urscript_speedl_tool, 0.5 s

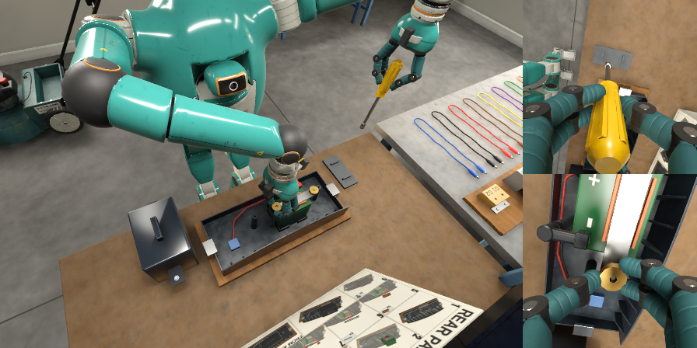R 72 590 299, 2 100 -2, 70 -3 -72, 14, tips 0 -15 145, 12 16 146, -12 15 146. L 331 378 534, 0 100 0, 61 0 -79, 13, tips 0 16 145, 12 -12 145, -12 -16 146. Base. Camera 742, 5 83 55, 100 -6 0

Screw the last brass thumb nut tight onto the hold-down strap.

speedl(in_tool([0.004, 0.004, 0.000, -0.01, -0.06, 2.25]), a=5) # right
rq_move(255) # right
set_thumb([0.000, -0.005, 0.002]) # right
set_index([0.000, 0.005, 0.002]) # right
set_middle([0.000, 0.004, 0.001]) # right
speedl(in_tool([0.000, 0.000, 0.000, 0.00, 0.00, 0.00]), a=5) # left
rq_move(255) # left
set_thumb([0.000, -0.002, 0.000]) # left
set_index([0.000, -0.001, 0.002]) # left
set_middle([0.000, 0.002, 0.000]) # left
set_base([0.000, 0.000, 0.000])
